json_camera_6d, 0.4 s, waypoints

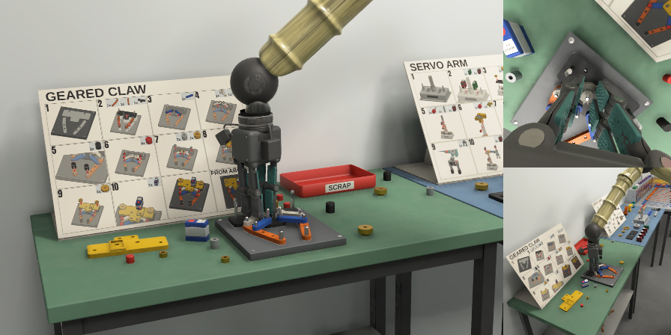R 13 70 1296, 4 97 24, 74 -19 64, 20. Base. Camera 1188, -4 -97 -24
{"arm": {"position": [0.013, 0.070, 1.296], "rotation": [-0.668, -0.154, 0.728, 0.743, -0.187, 0.643], "gripper": 0.020}, "base": [0.000, 0.000, 0.000]}

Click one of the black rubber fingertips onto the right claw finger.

{"arm": {"position": [0.013, 0.031, 1.287], "rotation": [-0.668, -0.155, 0.728, 0.743, -0.187, 0.643], "gripper": 0.020}, "base": [0.000, 0.000, 0.000]}
